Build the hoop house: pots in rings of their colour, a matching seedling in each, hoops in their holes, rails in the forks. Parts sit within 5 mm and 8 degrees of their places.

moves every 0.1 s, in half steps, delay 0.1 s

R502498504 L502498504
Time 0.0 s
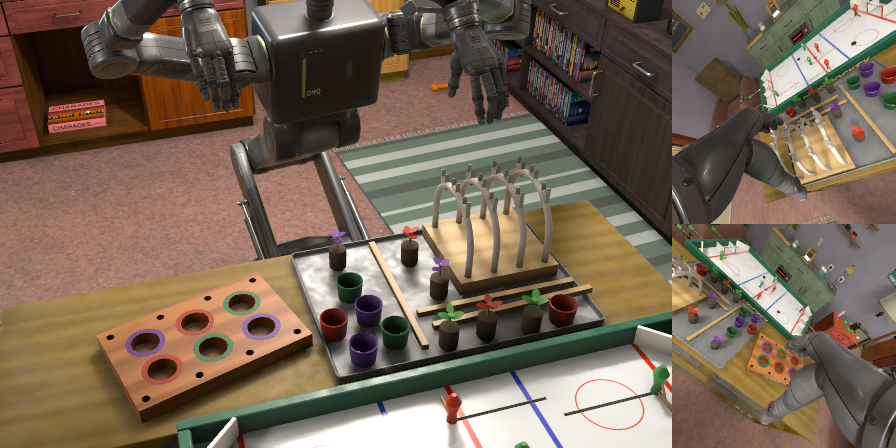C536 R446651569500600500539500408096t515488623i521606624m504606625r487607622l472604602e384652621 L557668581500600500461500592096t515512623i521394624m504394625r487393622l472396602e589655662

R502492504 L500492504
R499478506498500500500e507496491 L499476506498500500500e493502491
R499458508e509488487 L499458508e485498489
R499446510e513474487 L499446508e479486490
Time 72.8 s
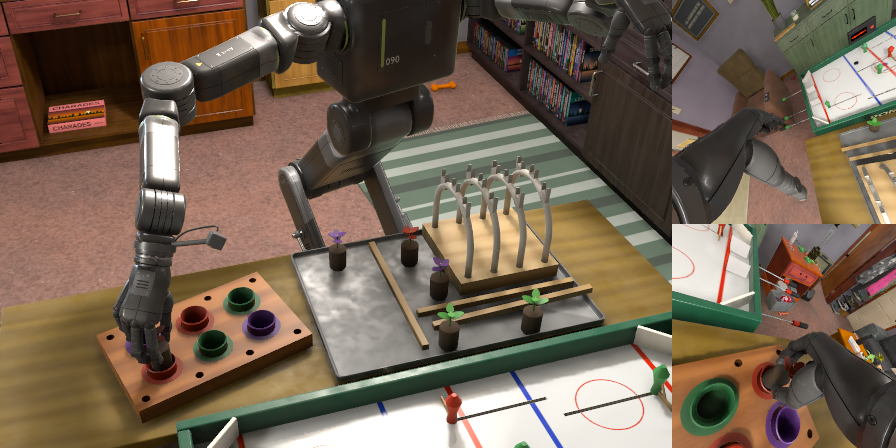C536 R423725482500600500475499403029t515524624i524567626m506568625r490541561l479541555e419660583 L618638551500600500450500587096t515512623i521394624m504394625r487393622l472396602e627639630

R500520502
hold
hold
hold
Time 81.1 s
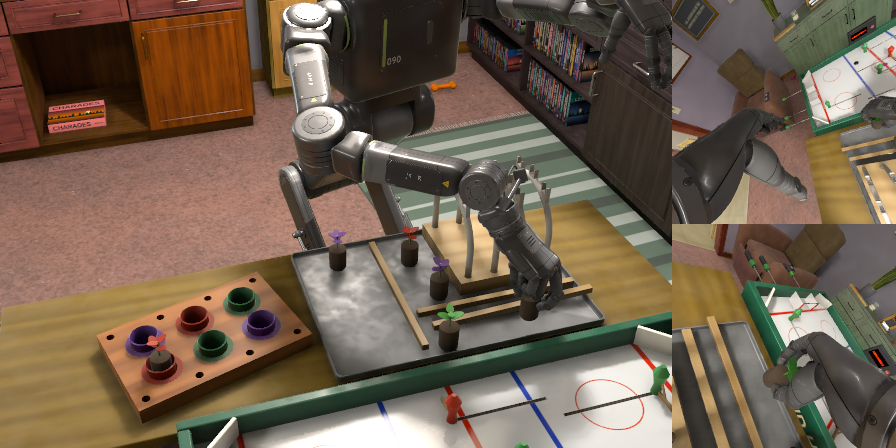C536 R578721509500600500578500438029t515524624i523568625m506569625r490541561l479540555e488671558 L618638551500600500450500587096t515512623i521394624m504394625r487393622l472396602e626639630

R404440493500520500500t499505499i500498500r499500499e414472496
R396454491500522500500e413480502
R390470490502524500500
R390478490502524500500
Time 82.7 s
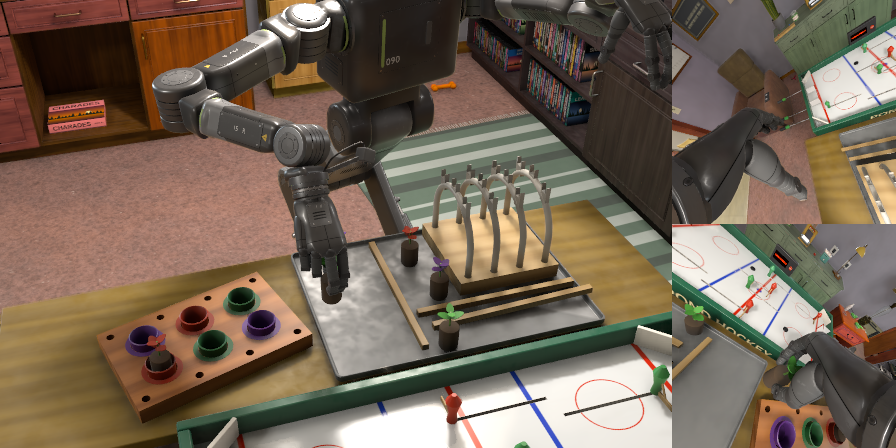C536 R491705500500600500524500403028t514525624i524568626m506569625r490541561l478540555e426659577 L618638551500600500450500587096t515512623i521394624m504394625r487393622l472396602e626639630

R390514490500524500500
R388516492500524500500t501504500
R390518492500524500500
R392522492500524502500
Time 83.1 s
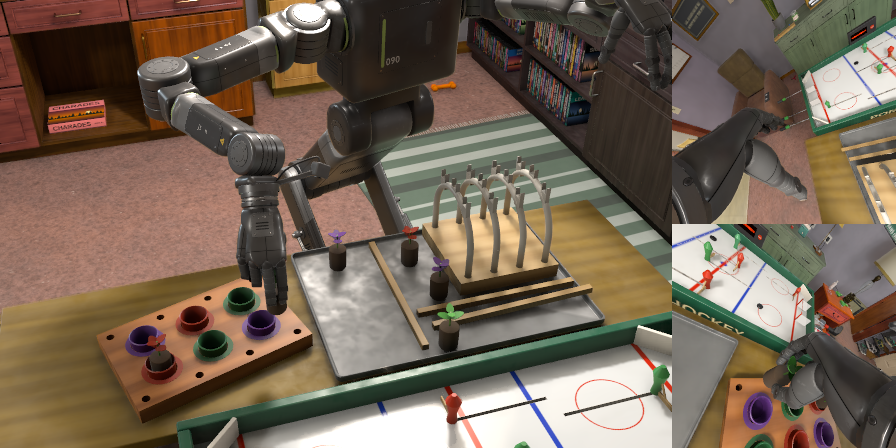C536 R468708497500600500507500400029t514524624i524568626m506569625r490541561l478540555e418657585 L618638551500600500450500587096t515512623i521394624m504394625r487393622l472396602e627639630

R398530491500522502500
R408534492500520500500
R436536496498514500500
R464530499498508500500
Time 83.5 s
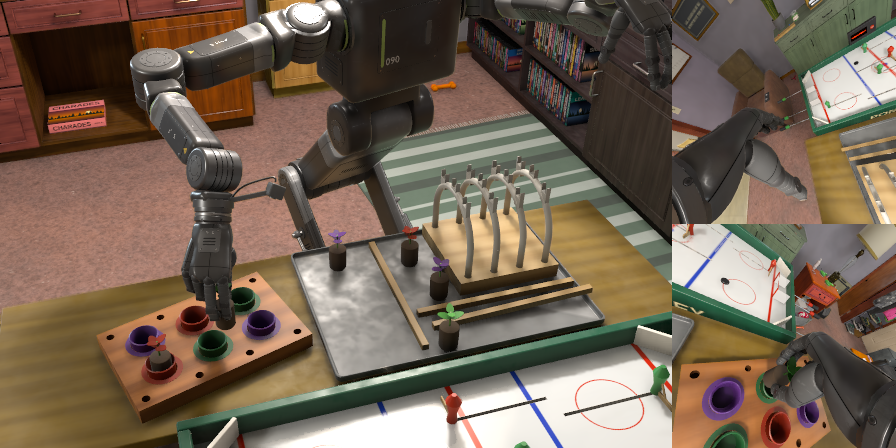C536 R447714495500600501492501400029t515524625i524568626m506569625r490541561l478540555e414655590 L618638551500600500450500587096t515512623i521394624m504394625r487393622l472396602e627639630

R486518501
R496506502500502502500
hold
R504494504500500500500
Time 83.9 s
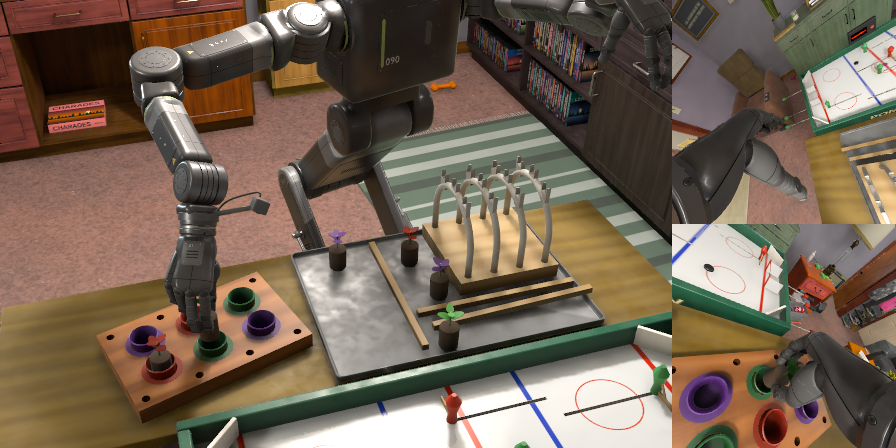C536 R441719495500600500488500401029t515524625i524568626m506569625r490541561l478540555e413655590 L618638551500600501450500587096t515512623i521394624m504394625r487393622l472396602e627639630

hold
hold
R502506502
R504518500
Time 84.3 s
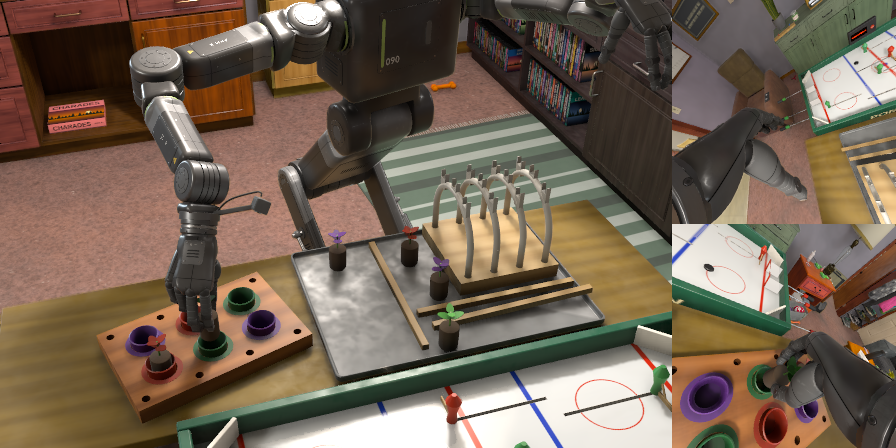C536 R442719495500600500488500401029t515524625i524568626m506569625r490541561l478540555e413655591 L618638551500600500450500587096t515512623i521394624m504394625r487393622l472396602e627639630

R504528500
R502532502
R500534504
R500530502
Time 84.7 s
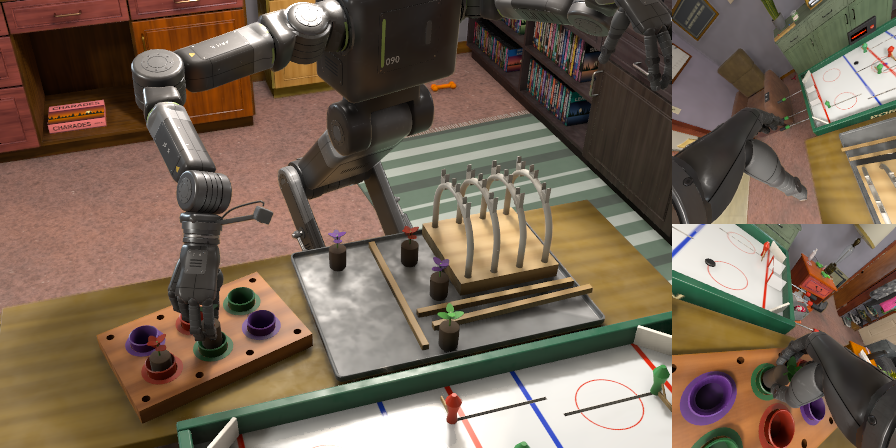C536 R442725495500600500488500401029t515524625i524568626m506569625r490541561l478540555e414657589 L618638551500600501450500587096t515512623i521394624m504394625r487393622l472396602e627639630

R500518502
hold
hold
hold
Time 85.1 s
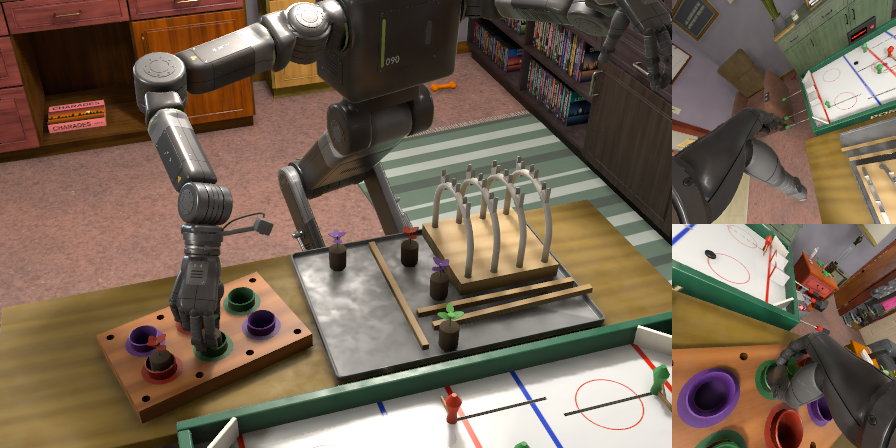C536 R442729495500600500488500401029t515524625i524568626m506569625r490541561l478540555e415658589 L618638551500600500450500587096t515512623i521394624m504394625r487393622l472396602e627639630

hold
R502498504t500502500i500499500m500499500
Rt500501500i500499500m500499500
Rt500499500i500501500m500501500
R500500502t500498500i500502500m500502500
Rt500498500i500503500m500503500
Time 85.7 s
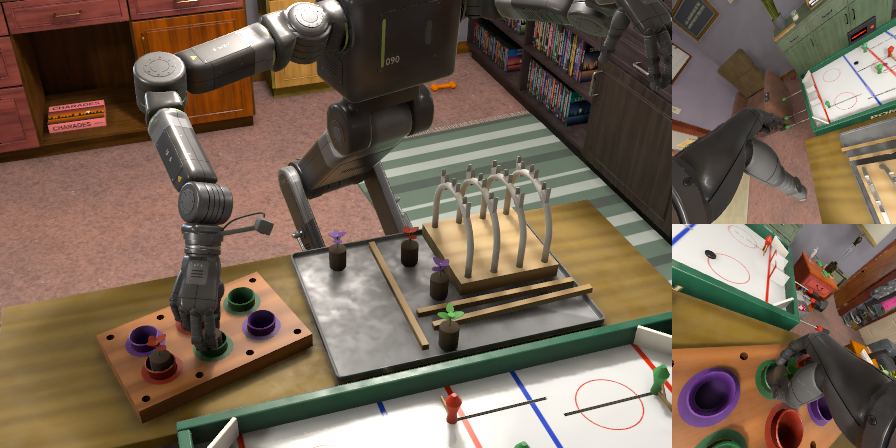C536 R442729495500600500488500401030t514523625i524568626m506569626r490541561l478540555e415658589 L618638551500600500450500587096t515512623i521394624m504394625r487393622l472396602e627639630

Rt500497500i500504500m500504500
Rt500495500i500508500m500508500r500500502l500500502
R502496502m500508500l501499503
R502480502t501497500i500504500m500507501
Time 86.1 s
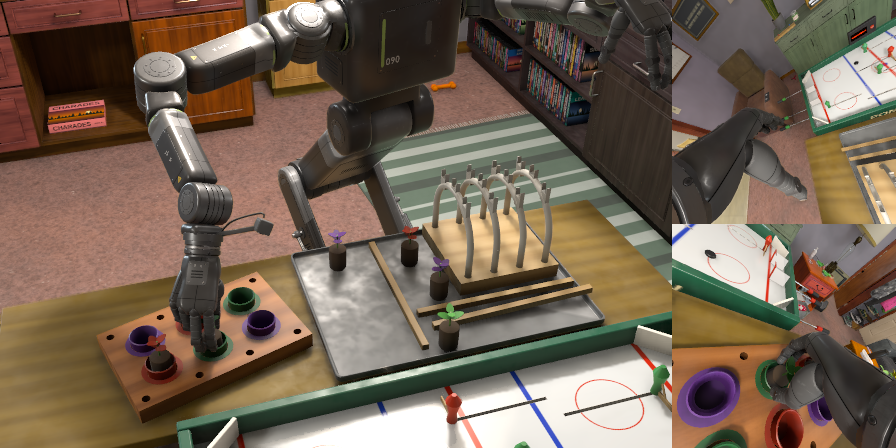C536 R442729495500600500488500401037t514520625i524572626m506572625r490541561l478540555e415658589 L618638551500600500450500587096t515512623i521394624m504394625r487393622l472396602e626639630

R502458502m500501500r500500502l501499503
R502430504t501500500i500499500m500498500r500500502
R507412507500498500500r500500502
R523404512500494500500r500500502
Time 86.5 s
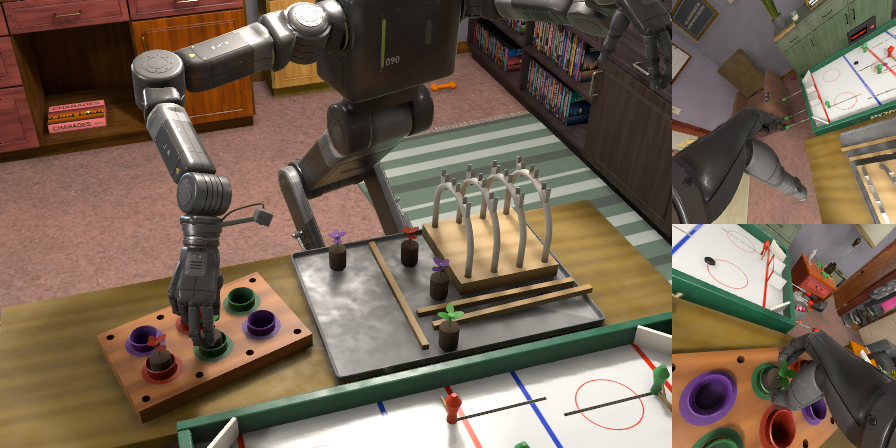C536 R442725495500600500488500401045t515517625i524577626m506578625r490541563l479539558e414656590 L618638551500600501450500587096t515512623i521394624m504394625r487393622l472396602e627639630

R546408520500488500500t500498500i500502500m500502500
R572430529500482500500t500497500i500504500m500503500
R589456536500476500500
R599482539500474500500i500502500
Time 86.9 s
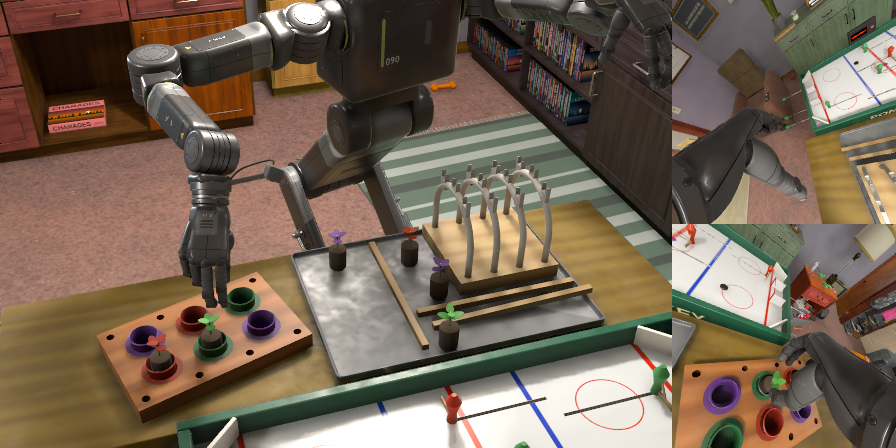C536 R451705498500600500495500400046t515516625i524577626m506578625r490541566l479539559e412654591 L618638551500600500450500587096t515512623i521394624m504394625r487393622l472396602e627639630

R601496541500474500500
R602504543500474500500
R604506544500472498500e516504475
R605508542500472498500
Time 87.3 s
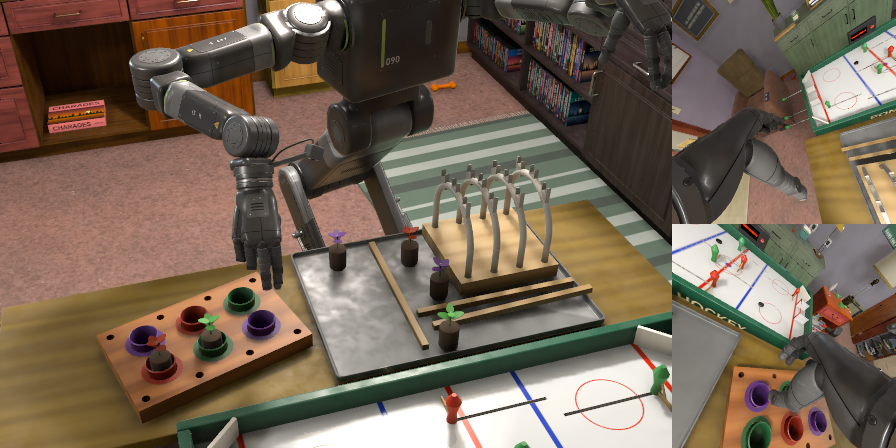C536 R471704506499600500514500401049t515515625i524579626m506579625r490541566l479539559e414655589 L618638551500600501450500587096t515512623i521394624m504394625r487393622l472396602e626639630

R605506542500472500500
R602510543502474500500
R601508541500474500500
R603508541500474500500e535512463
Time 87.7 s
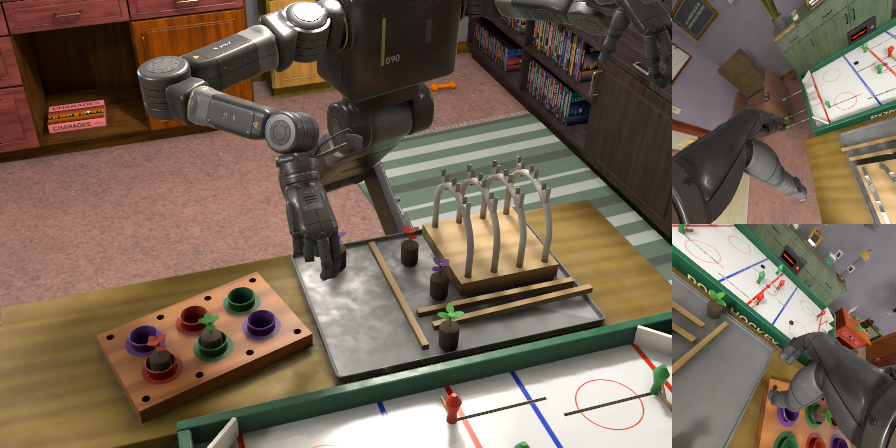C536 R492706514500600500533500405049t515515625i524579626m506579625r490541566l479539559e419657583 L618638551500600500450500587096t515512623i521394624m504394625r487393622l472396602e627639630

R602506543500472500500
R603506541500472500500
R604508544500472500500
R602510543500474498500
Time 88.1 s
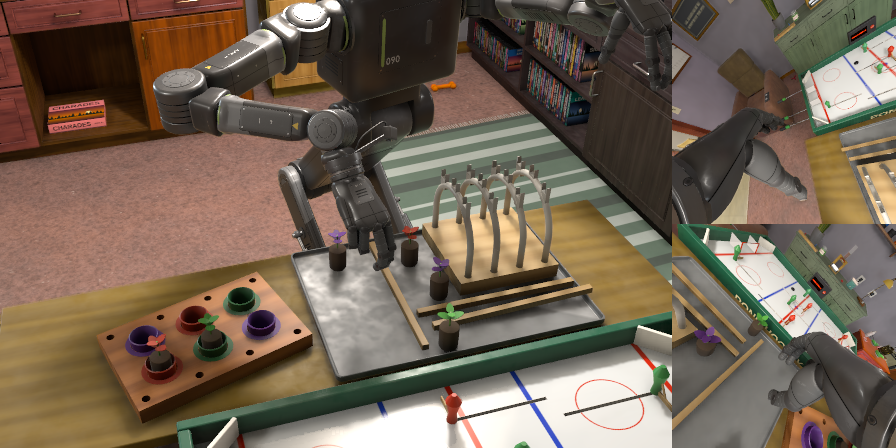C536 R513708522499600500550500414049t515515625i524579626m506579625r490541566l479539559e428660575 L618638551500600501450500587096t515512623i521394624m504394625r487393622l472396602e626639630

R601514541500474498500
R595520539500476500500e561518465
R585526536500478500500e561516469
R560528526500484500500
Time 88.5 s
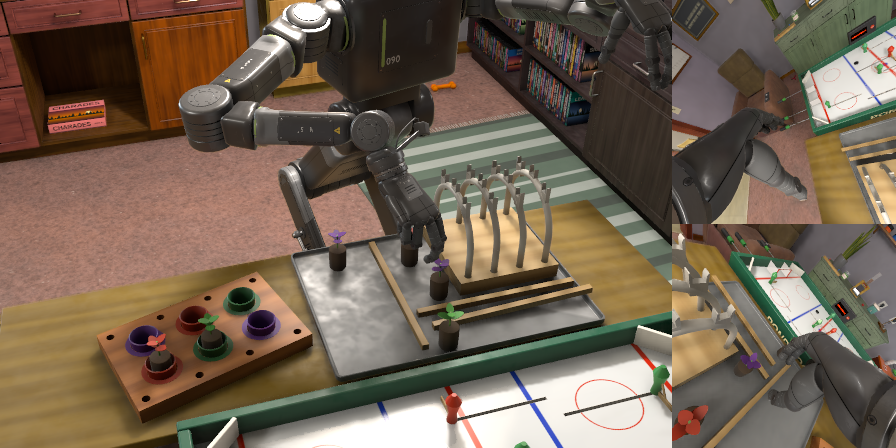C536 R534711530500600500565500424049t515515625i524579626m506579625r490541566l479539559e441665567 L618638551500600500450500587096t515512623i521394624m504394625r487393622l472396602e626639630

R533528515500492500500
R513516507
hold
hold
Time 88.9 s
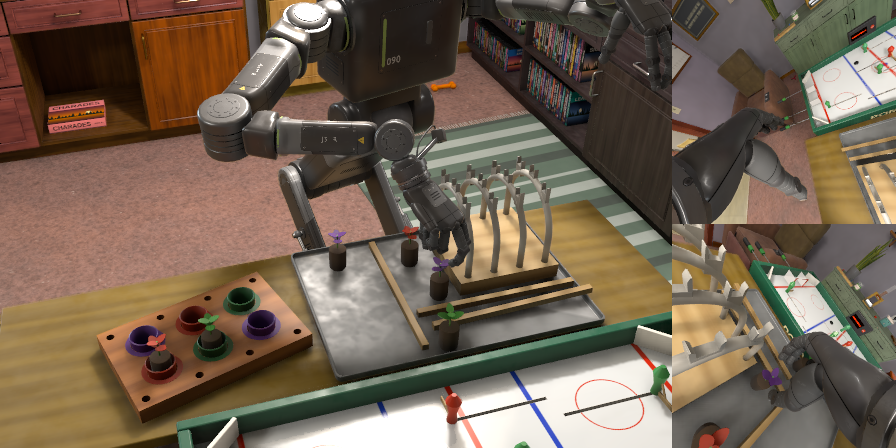C536 R543717533500600500571501429049t515515625i524579626m506579625r490541566l479539559e447668564 L618638551500600501450500587096t515512623i521394624m504394625r487393622l472396602e626639630

hold
R500516502
R500534502
R500552504500498500500
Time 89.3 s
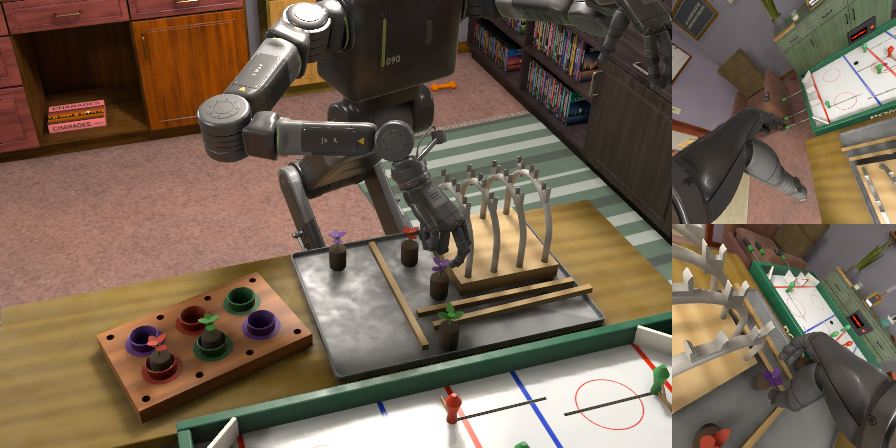C536 R543717533500600500571500429049t515515625i524579626m506579625r490541566l479539559e447668564 L618638551500600500450500587096t515512623i521394624m504394625r487393622l472396602e626639630

R500558502t500504500i500497500m500497500
R500554502t500509500i500491500m500491500
R502540502t500513500i500488500m500488500
R502520504t500508500i500491500m500492500
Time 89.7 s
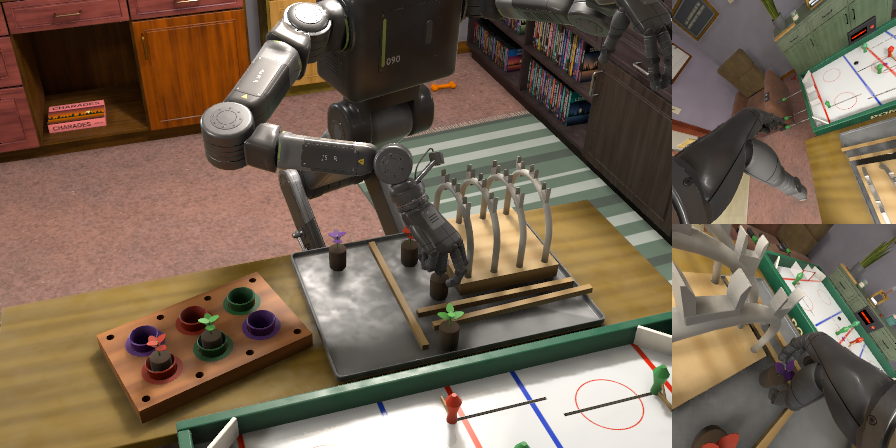C536 R542730533500600500571501430043t515518625i524576626m506576625r490541566l479539559e448673565 L618638551500600501450500587096t515512623i521394624m504394625r487393622l472396602e626639630

Rt500505499i500497499m500498499r500500499
Rt500504498m500500499r500500497l500501498
Rt500506498i499497499m500497499
Rr500500497l501500497
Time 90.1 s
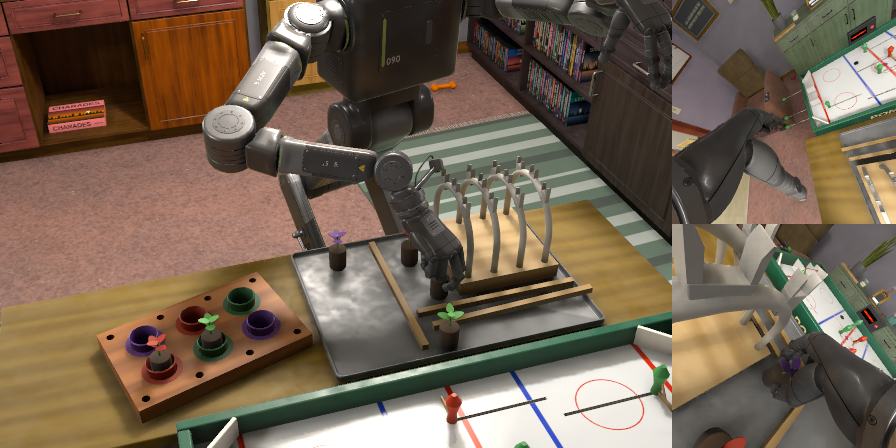C536 R543732534500600500571500430030t515524625i524570625m506570625r490541565l479539559e448674565 L618638551500600500450500587096t515512623i521394624m504394625r487393622l472396602e626639630

Rt500505500l500501498
hold
R500498502
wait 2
R498482502r500501499l501500499
R492464501500502500500
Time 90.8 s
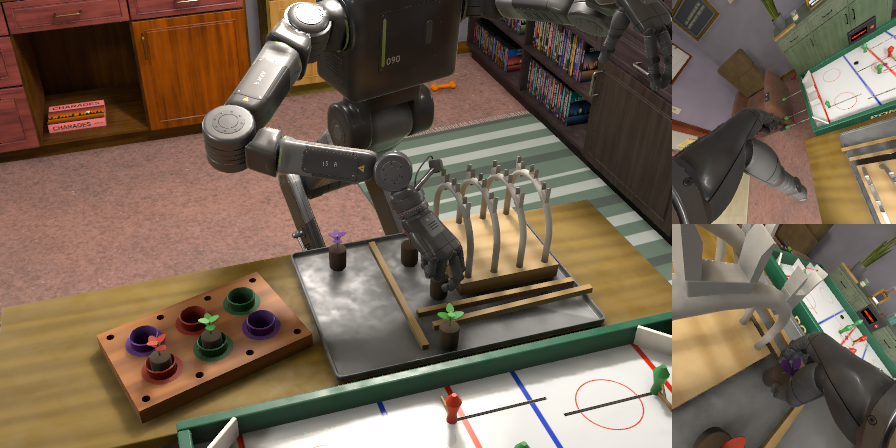C536 R542732533500600500571500430028t515525625i523569625m506569625r490541562l478540556e448674565 L618638551500600500450500587096t515512623i521394624m504394625r487393622l472396602e626639630

R466450501498508500500
R434448502500514500500
R407460502500518500500
R393472502500520500500e415462547
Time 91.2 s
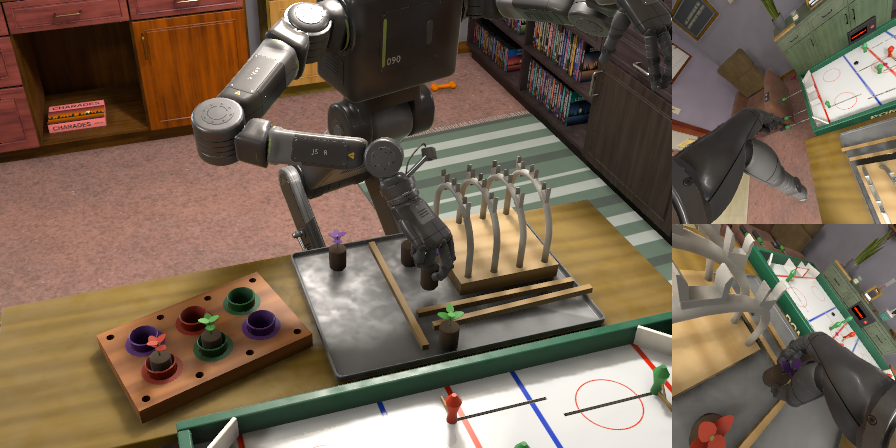C536 R535724533500600500568500426029t515525625i523569625m506569625r490541561l479540555e441670567 L618638551500600501450500587096t515512623i521394624m504394625r487393622l472396602e626639629

R389484502500520500500e415460554
R390486500500520500500
R390490496500520500500
R390490494500522500500
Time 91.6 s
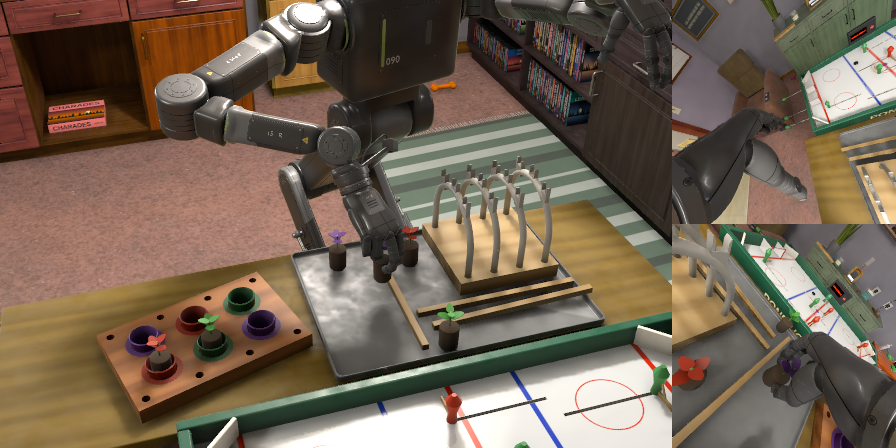C536 R513720533500600500557500418029t515525625i523569625m506569625r490541561l479540555e424662578 L618638551500600500450500587096t515512623i521394624m504394625r487393622l472396602e626639630

R390490490500522500500
R391488486500522500500
R389490482502522502500
R390488478500522502500
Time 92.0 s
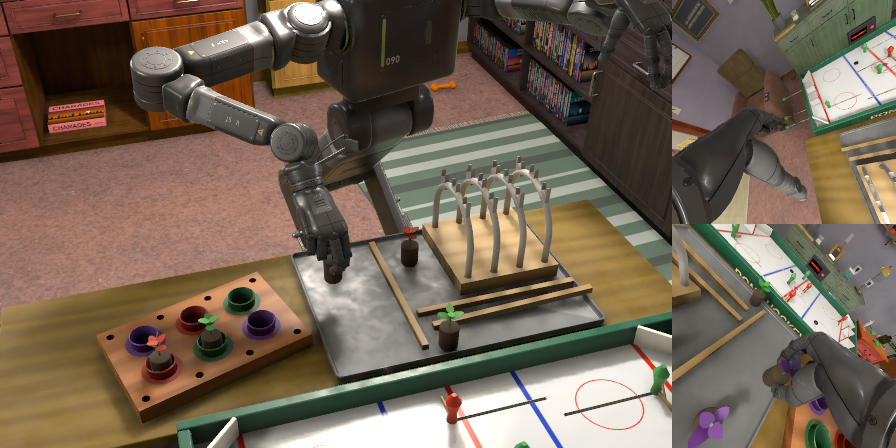C536 R490719531501600500543499410029t515525625i523569625m506569625r490541561l479540555e412655592 L618638551500600500450500587096t515512623i521394624m504394625r487393622l472396602e626639630

R394490474500522502500
R392490472500522500500
R394488468500522500500
R395488464500522500500e485490533
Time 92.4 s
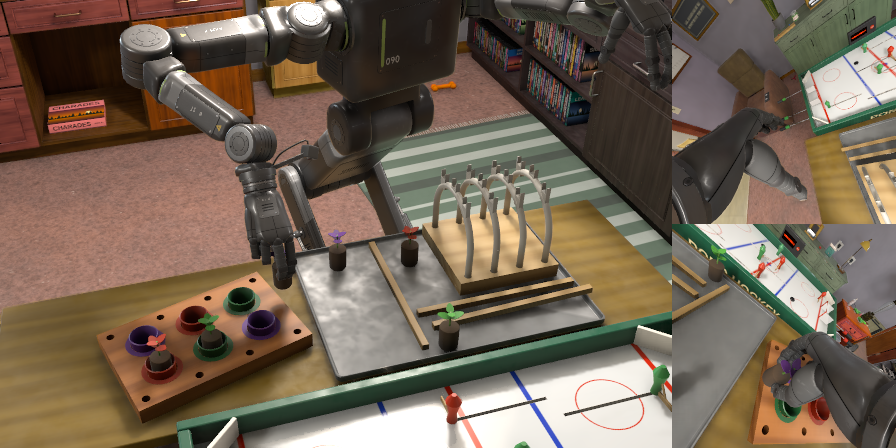C536 R467717525500600500528500404029t515525625i523569625m506569625r490541561l479540555e406648603 L618638551500600500450500587096t515512623i521394624m504394625r487393622l472396602e626639630

R397490461500522502500
R398488457498522502500
R402490455500520500500
R402488451500522500500
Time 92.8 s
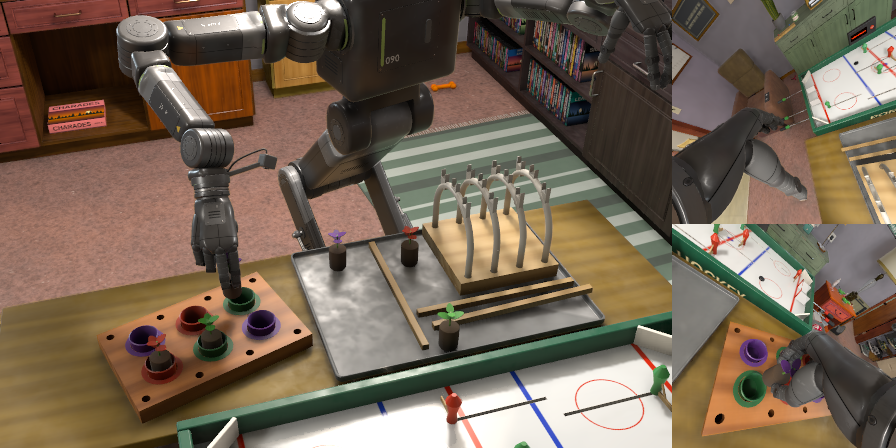C536 R446716517500600500513500401029t515525625i523569625m506569625r490541561l479540555e404647607 L618638551500600500450500587096t515512623i521394624m504394625r487393622l472396602e627639630

R402492447500522500500
R404494447498522502500
R408500449498520502500
R418508454500518502500
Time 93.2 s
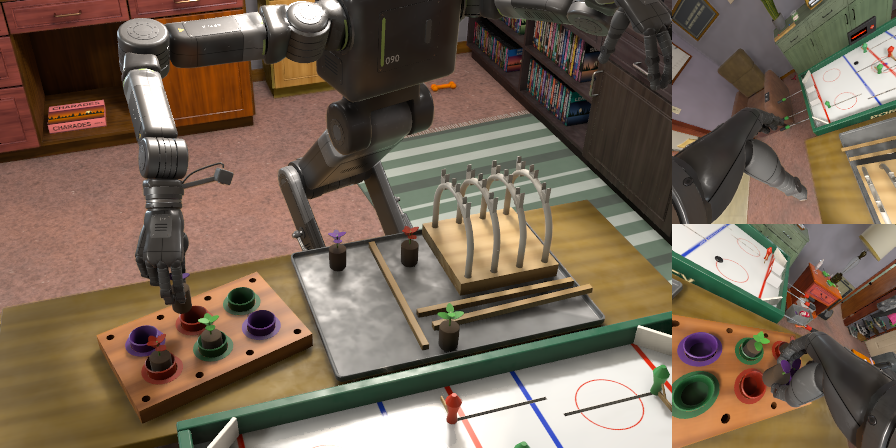C536 R425715506500600500498500400029t515525625i523569625m506569625r490541561l479540555e405647604 L618638551500600500450500587096t515512623i521394624m504394625r487393622l472396602e627639630

R441518466500514502500
R466522481
R486516495
R496504502498502500500
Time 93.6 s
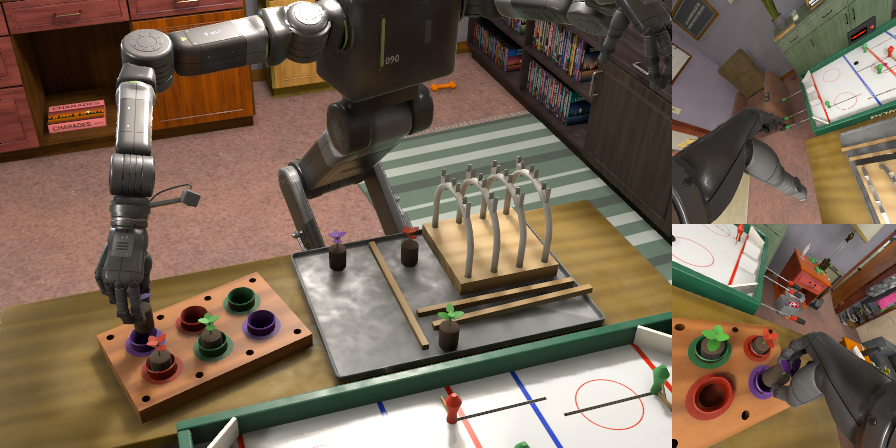C536 R412718499500600501488500401029t515525625i523569625m506569625r490541561l479540555e408651599 L618638551500600500450500587096t515512623i521394624m504394625r487393622l472396602e627639630

hold
hold
hold
hold
hold
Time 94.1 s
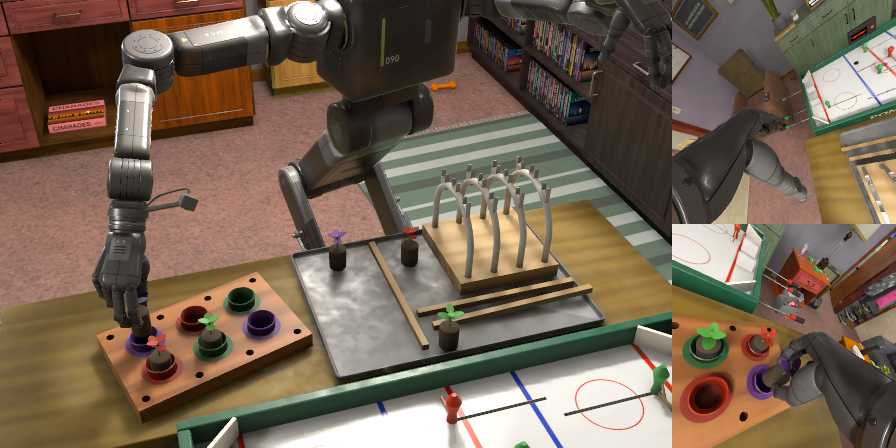C536 R412719498500600500487500401029t515525625i523569625m506569625r490541561l479540555e408651599 L618638551500600500450500587096t515512623i521394624m504394625r487393622l472396602e627639630

R504496502
hold
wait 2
R500506502
R500516504
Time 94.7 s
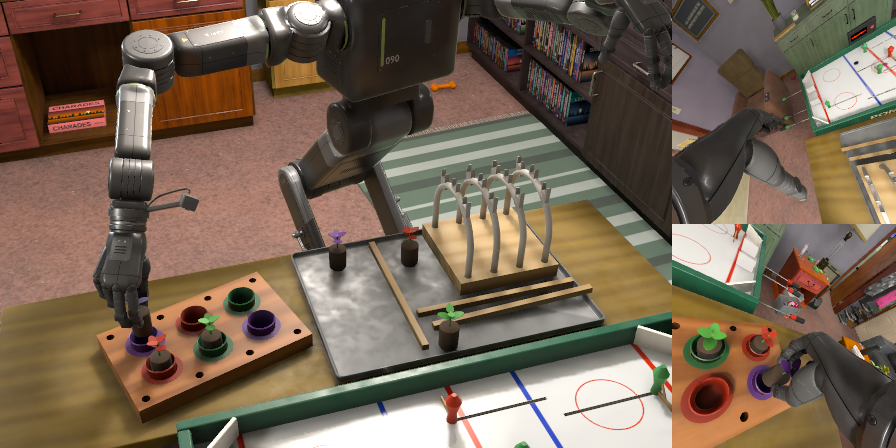C536 R412719498500600500487500401029t515525625i523569625m506569625r490541561l479540555e408651599 L618638551500600500450500587096t515512623i521394624m504394625r487393622l472396602e627639630

R500526504
R500532502
R502534502
R502530502
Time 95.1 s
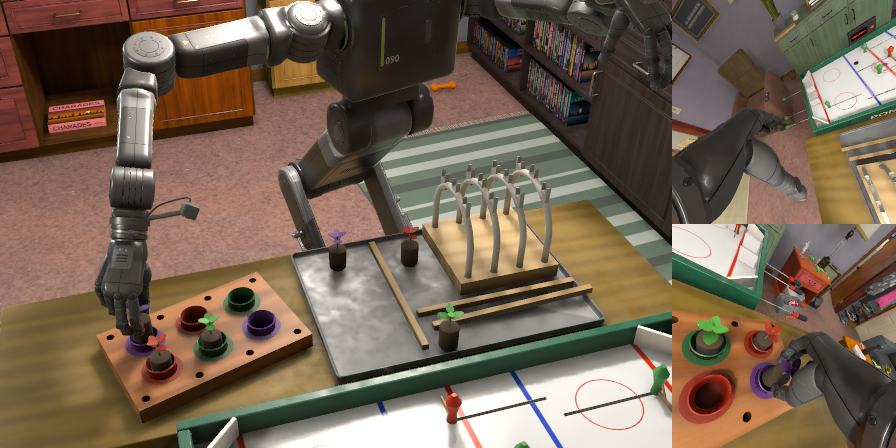C536 R412724498500600500487500401029t515525625i523569625m506569625r490541561l479540555e409652597 L618638551500600500450500587096t515512623i521394624m504394625r487393622l472396602e627639630

R502518502
hold
hold
hold
